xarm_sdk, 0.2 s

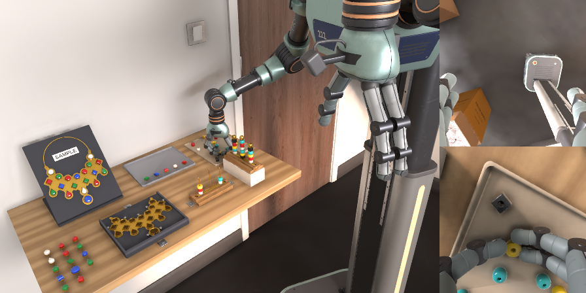R 322 -447 3, 0 0 -100, 78 -63 0, 8, tips 0 -15 129, 12 6 130, -12 14 131. L 349 384 496, 0 0 -100, 0 -100 0, 126, tips 0 75 145, 12 -74 147, -12 -74 147. Base. Camera 630 745 739, -22 -84 -49, -95 29 -8
right.set_servo_cartesian([321.6, -446.8, 3.3, 179.9, 0.2, 51.0])
right.set_gripper_position(51)
right.move_thumb(0.0, -14.7, 129.2)
right.move_index(11.5, 6.4, 129.7)
right.move_middle(-11.5, 13.8, 130.5)
left.set_servo_cartesian([348.8, 383.9, 495.5, 180.0, 0.1, 0.0])
left.set_gripper_position(850)
left.move_thumb(0.0, 75.1, 145.4)
left.move_index(11.5, -74.1, 146.5)
left.move_middle(-11.5, -74.1, 146.5)
base.move(0.0, 0.0, 0.0)

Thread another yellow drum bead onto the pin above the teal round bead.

right.set_servo_cartesian([322.1, -446.9, 13.2, 179.9, 0.3, 51.0])
right.set_gripper_position(23)
right.move_thumb(0.0, -12.1, 128.5)
right.move_index(11.5, 5.8, 129.6)
right.move_middle(-11.5, 10.3, 129.5)
left.set_servo_cartesian([349.0, 384.0, 495.4, 180.0, 0.1, 0.0])
base.move(0.1, 0.0, 0.0)
